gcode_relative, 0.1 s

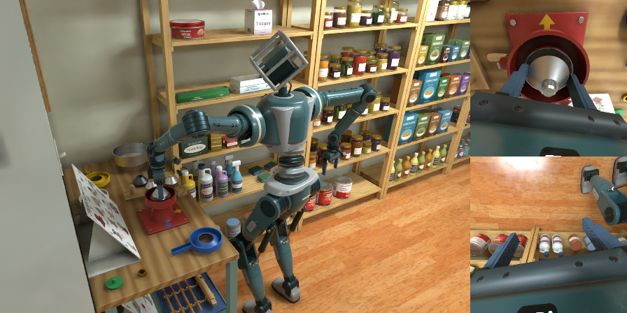R -4 -449 756, -1 0 -100, 0 100 0, 110. L 238 539 918, -1 1 -100, -87 49 1, 68. Base. Camera -937 1218 1751, 65 -62 -45, -69 -72 0

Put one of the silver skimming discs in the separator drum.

T2 G91 G1 X-0.9 Y-0.2 Z-1.3 A0.0 B0.0 C0.0 S57.5
